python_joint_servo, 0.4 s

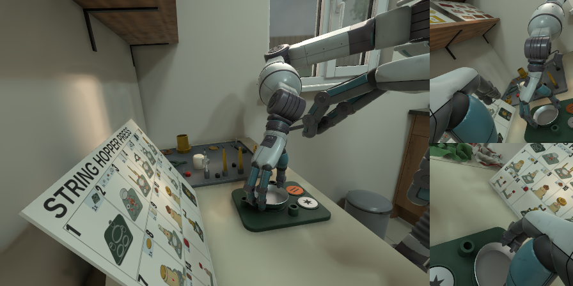R joints 99 44 -109 118 42 -45 55, 595 -29 41, -1 0 -100, 76 65 -1, 90, tips 21 3 153, 34 114 155, 9 113 154. L joints -22 110 16 133 44 2 40, 536 192 234, 26 -36 -90, -51 73 -45, 119, tips 21 14 152, 30 -130 154, 6 -130 154. Torso joints 520. Base. Camera 742 435 344, -1 -95 -30, -100 4 -7
right.servo_j([1.725, 0.767, -1.905, 2.061, 0.727, -0.783, 0.954])
right.gripper.move(0.090)
right.move_thumb(0.021, 0.003, 0.153)
right.move_index(0.034, 0.114, 0.155)
right.move_middle(0.009, 0.113, 0.154)
left.servo_j([-0.378, 1.917, 0.280, 2.314, 0.768, 0.039, 0.700])
left.gripper.move(0.119)
left.move_thumb(0.021, 0.014, 0.152)
left.move_index(0.030, -0.130, 0.154)
left.move_middle(0.006, -0.130, 0.154)
torso.move(0.520)
base.move(0.000, 0.000, 0.000)

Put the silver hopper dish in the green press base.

right.servo_j([1.713, 0.765, -1.905, 2.054, 0.715, -0.779, 0.956])
right.gripper.move(0.076)
right.move_thumb(0.021, 0.014, 0.154)
right.move_index(0.033, 0.109, 0.155)
right.move_middle(0.009, 0.107, 0.154)
left.move_thumb(0.021, 0.013, 0.152)
